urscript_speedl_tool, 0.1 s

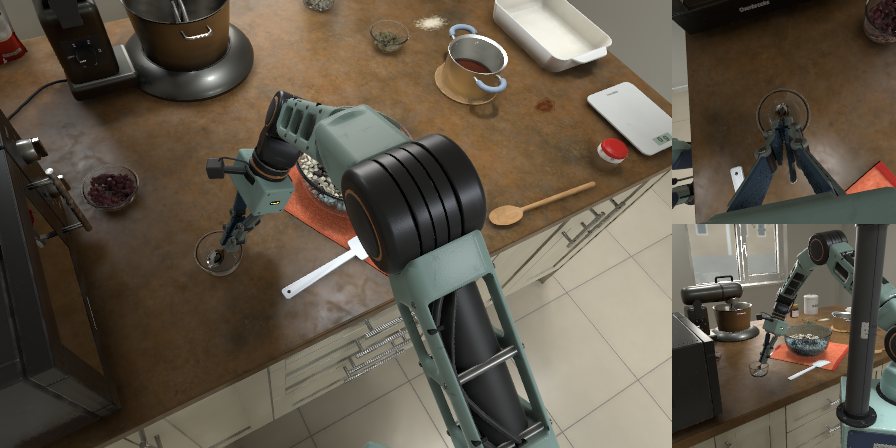R -121 749 422, -38 90 -23, -52 0 86, 5. Camera 818, 8 85 53, 100 -9 0

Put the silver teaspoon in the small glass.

speedl(in_tool([0.002, 0.004, 0.001, 0.00, 0.00, 0.00]), a=5)
rq_move(218)
